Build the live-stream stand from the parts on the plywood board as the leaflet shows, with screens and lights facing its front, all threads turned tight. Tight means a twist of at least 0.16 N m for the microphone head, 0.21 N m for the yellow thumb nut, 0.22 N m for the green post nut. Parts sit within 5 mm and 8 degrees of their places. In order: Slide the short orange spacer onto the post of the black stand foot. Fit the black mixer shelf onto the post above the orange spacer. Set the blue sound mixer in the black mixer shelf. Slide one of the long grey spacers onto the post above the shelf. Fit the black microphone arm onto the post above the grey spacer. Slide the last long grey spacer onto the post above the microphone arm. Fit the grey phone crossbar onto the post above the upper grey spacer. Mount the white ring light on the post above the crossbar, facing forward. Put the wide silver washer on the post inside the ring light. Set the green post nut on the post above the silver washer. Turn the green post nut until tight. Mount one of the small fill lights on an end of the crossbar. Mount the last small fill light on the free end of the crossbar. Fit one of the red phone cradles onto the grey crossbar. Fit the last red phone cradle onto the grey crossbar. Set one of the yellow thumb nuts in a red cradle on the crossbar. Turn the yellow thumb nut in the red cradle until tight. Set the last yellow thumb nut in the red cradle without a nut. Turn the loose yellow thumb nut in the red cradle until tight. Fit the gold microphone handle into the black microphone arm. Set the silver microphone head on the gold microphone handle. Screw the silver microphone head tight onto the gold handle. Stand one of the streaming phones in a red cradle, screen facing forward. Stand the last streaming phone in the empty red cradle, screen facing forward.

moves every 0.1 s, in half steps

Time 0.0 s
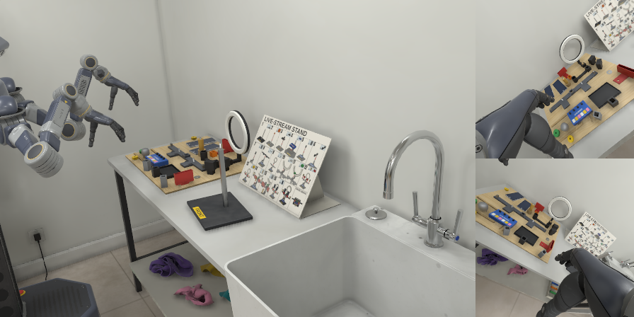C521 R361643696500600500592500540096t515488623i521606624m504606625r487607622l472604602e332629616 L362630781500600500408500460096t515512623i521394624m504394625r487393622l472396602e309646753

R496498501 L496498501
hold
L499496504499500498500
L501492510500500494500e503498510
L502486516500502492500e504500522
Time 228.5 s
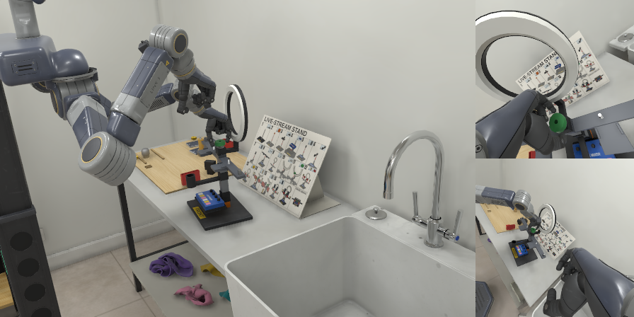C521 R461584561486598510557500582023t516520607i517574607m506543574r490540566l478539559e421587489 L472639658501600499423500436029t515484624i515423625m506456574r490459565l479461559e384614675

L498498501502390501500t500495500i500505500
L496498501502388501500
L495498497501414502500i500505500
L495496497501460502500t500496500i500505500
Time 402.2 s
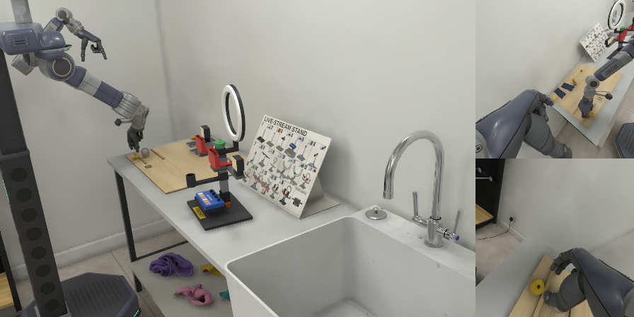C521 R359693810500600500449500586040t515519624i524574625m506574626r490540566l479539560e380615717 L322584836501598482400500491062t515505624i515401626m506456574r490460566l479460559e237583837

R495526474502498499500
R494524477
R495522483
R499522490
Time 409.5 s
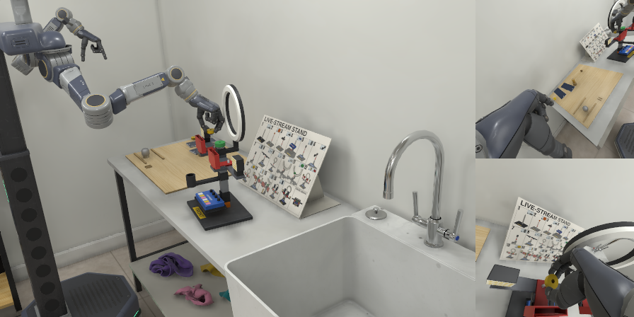C521 R464636680500600498600500496021t515527624i524563625m506563625r490543556l478542551e376597633 L322584836501598482400500491062t515505624i515401626m506456574r490460566l479460559e237583837

R515540479499508498500t500514497i499495499m500491497
R506534490499506498500
R503520497
hold
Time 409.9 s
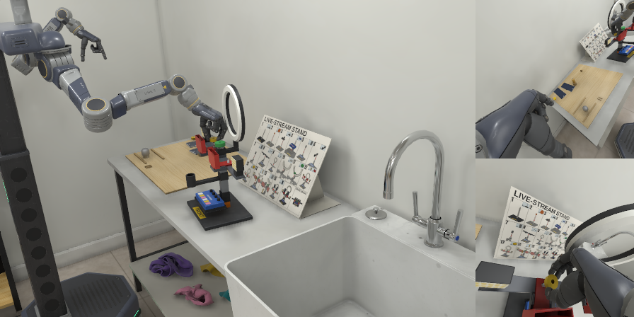C521 R466642678501600498600499492021t515526625i524562625m506562625r490543556l478542551e375601635 L322584836501598482400500491062t515505624i515401626m506456574r490460566l479460559e237583837

hold
hold
R498506501498500501500
R497512503496500501500
R497508503
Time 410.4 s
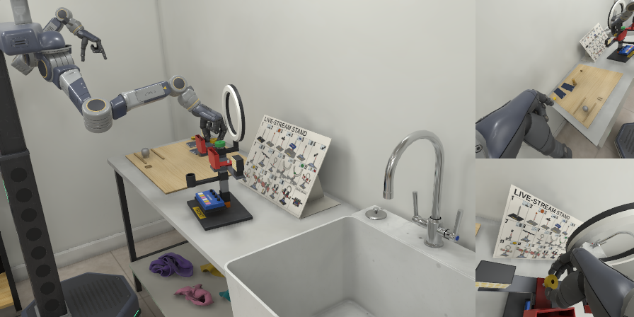C521 R465643678501600496600499492021t515526625i524562625m506563625r490543556l478542551e375601635 L322584836501598482400500491062t515505624i515401626m506456574r490460566l479460559e237583837

hold
R498502499
R498508499
R498508499e499498498
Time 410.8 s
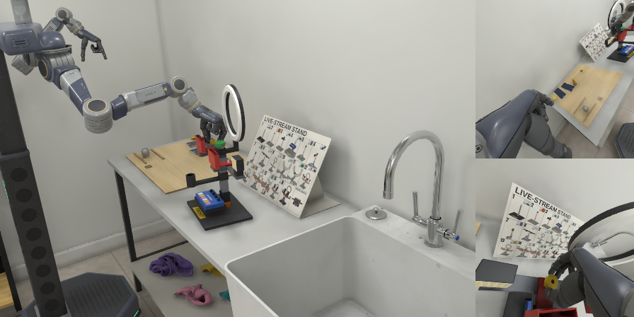C521 R465645679501600496600499492021t515526625i524562625m506563625r490543556l478542551e375602636 L322584836501598482400500491062t515505624i515401626m506456574r490460566l479460559e237583837

R498506501
R498508499
R498508499
hold
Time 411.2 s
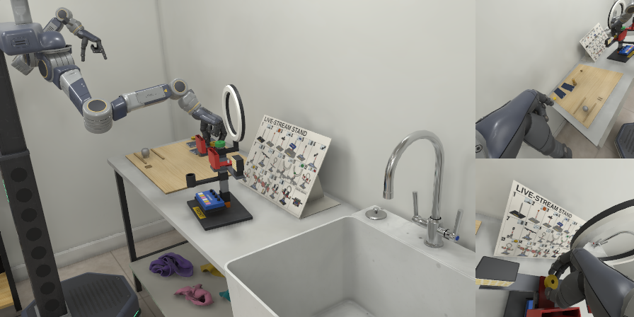C521 R465646679500600496600499492021t515526625i524562625m506563625r490543556l478542551e375602635 L322584836501598482400500491062t515505624i515401626m506456574r490460566l479460559e237583837

R498500501500506500500
R499500498500546500500
R499500496500588500500e547504551
R499500496500606500500
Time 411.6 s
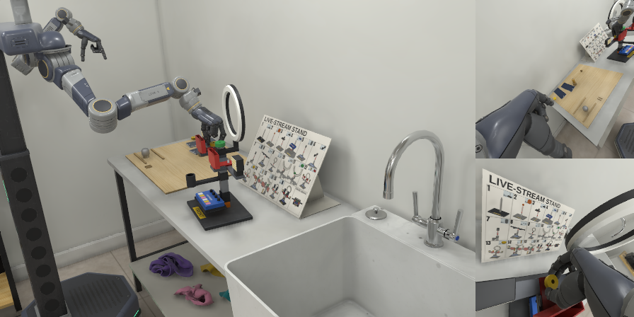C521 R465646678499600496592500460021t514526625i524562625m506563625r490543556l478542551e380603641 L322583836501598482400500491062t515505624i515401626m506456574r490460566l479460559e237583837

R499500496500610500500e566492581
R499500496500612500500
R496500495500610500500
R496500495501604502500t502515496i499497499m500491496e555472595
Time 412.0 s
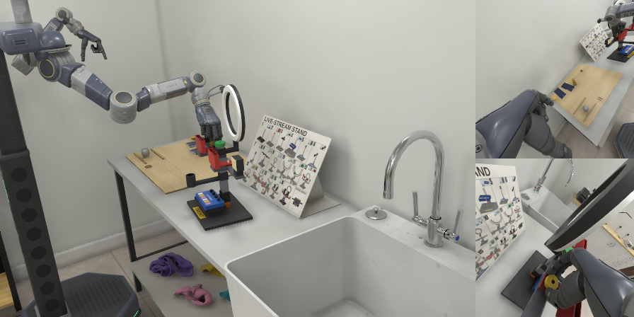C521 R465646678497600499532500405021t514526625i524562625m506563625r490543556l478542551e393601660 L322584836501598482400500491062t515505624i515401626m506456574r490460566l479460559e237583837

R497500497501598502500
R495498497500568500500
R496498499500528500500
hold
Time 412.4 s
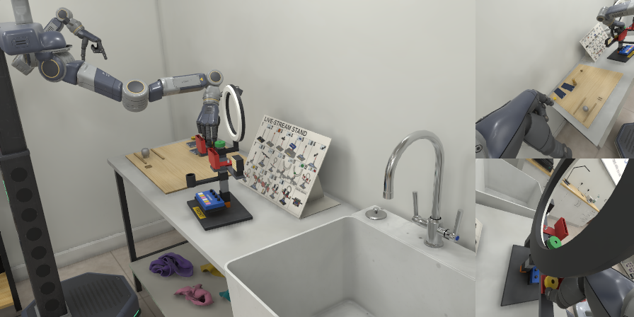C521 R465646678497600501482500402021t514526624i523562625m506563625r490543556l478542551e400595673 L322584836501598482400499491062t515505624i515401626m506456574r490460566l479460559e237583837

hold
hold
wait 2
R496500499
hold
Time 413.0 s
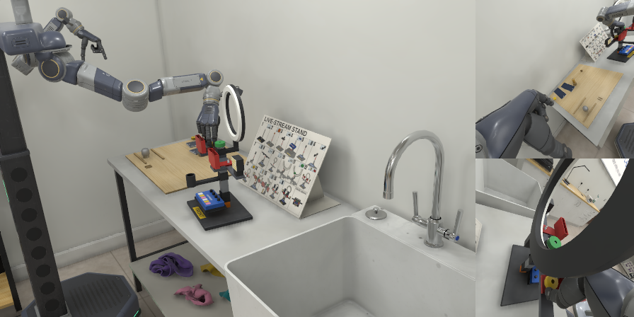C521 R465646678497600501482500402021t515526624i523562625m506563625r490543556l478542551e400595673 L322584836501598482400499491062t515505624i515401626m506456574r490460566l479460559e237583837

hold
R496500501499498498500t500510498i500498499m500494497
R495498505498496494500t500502500i500499500m500498500
Rt500499500i500501500m500501500
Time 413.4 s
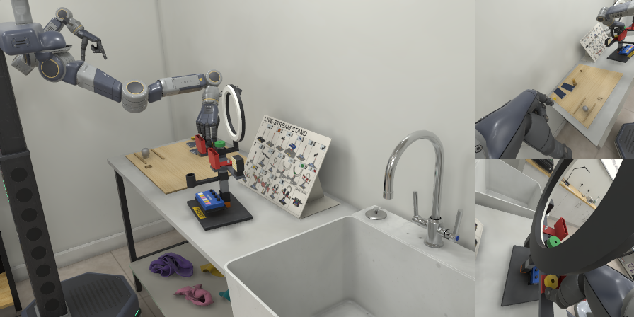C521 R465646678498600500484500401022t515527625i524564625m507564625r490543556l478542551e399596672 L322584836501598482400499491062t515505624i515401626m506456574r490460566l479460559e237583837

R497498503499492498500t500497500i499502500m500502500
R499500502500458500500t499496500i499503500m500503500
R500500500500420500500t500495500i500506500m500506500r500499501l500500501e463526425
R498498499501400498500t500497500i500506500m500506500r500498504l501498503
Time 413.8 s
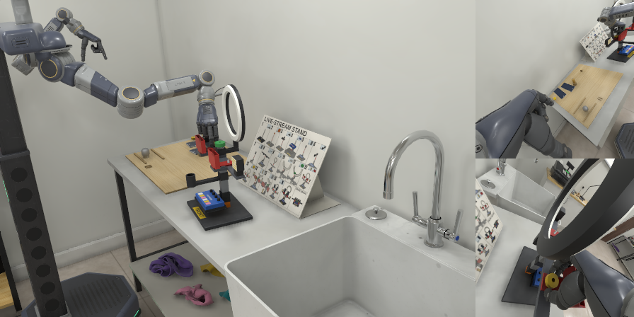C521 R465646679499600499516500401030t515523625i523568626m507568626r490543556l478542551e395600663 L322584836501598482400499491062t515505624i515401626m506456574r490460566l479460559e237583837

R497498497502392499500r500499503l501497504e443520406
R498498499500390500500i500502500m500502500r500498506l500499504
R498500501500390500500t500506500i500496500m500496500r500499507l500499506e438506418
R498500501500390500500t500507500i500495500m500494500
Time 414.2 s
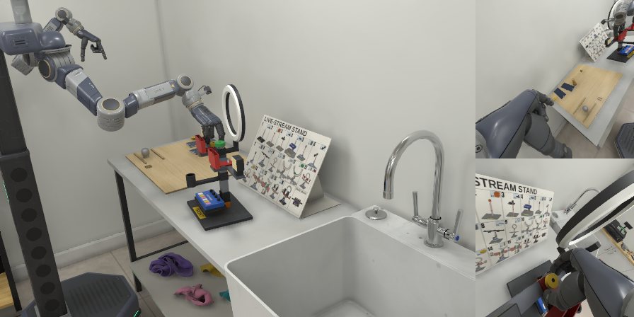C521 R464646679499600499584500445035t515522625i524571626m507572626r490540563l478540556e382603643 L322584836501598482400500491062t515505624i515401626m506456574r490460566l479460559e237583837

R499498498502396499500i500494500e445490436
R499496498501434498500t500502500i500499500m500498500
R499496498501478498500t500505498i500498499m500497498r500500499l500500499
Rt501510497i500496499m499496498r500500497l501500497
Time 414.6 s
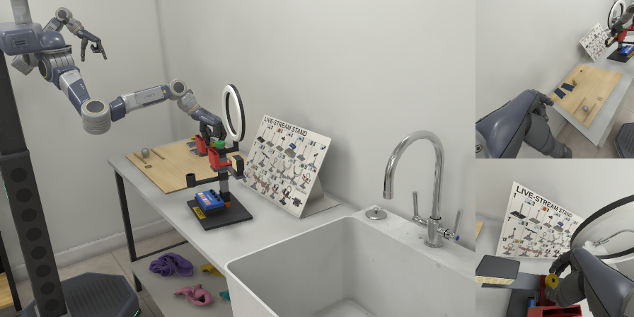C521 R464646679500600499600500493025t515527625i524567625m507567626r490540566l479539560e374602635 L322583836501598482400500491062t515505624i515401626m506456574r490460566l479460559e237583837

R500498500502508499500t501511497i499495499m499495498
R499498498502544499500t501511497i499495499m500495498r500500497l501501497
R499498498500582500500t501511497m500494498r500500497l501501497e544506546
R499498498500604500500t501512497i500495499
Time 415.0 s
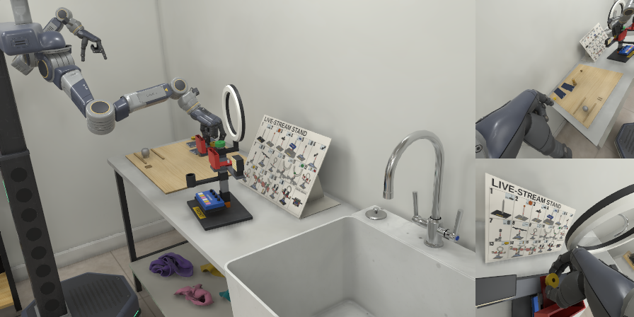C521 R464646679500600500592500461022t515529624i523565625m506566625r490540562l479540556e378604640 L322584836501598482400500491062t515505624i515401626m506456574r490460566l479460559e237583837

R499498498500610500500t501513497m500493498r500500497l500500498e568496581
R499498498498610501500i499494498l500500498
R499498498498610501500t501511498i499496499m500495499e566478596
R497498497500608500500t501504499i500499499m500498499r500500501l501500500
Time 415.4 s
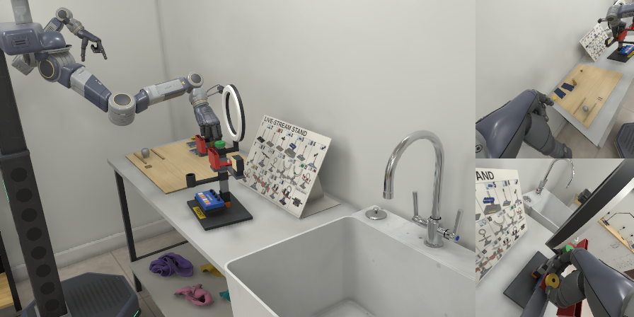C521 R465646679500600500533500406021t515529624i524564625m507566625r490540559l479540553e392602658 L322584836501598482400499491062t515505624i515401626m506456574r490460566l479460559e237583837

R497498497501602502500t501500500i500501500m500501500l500500501
R496498499499568502500t500498499i500502500m500502499
Rt500497500i500504501m500503500l500500501
R495498497500472500500t500496500i500504500m499504500
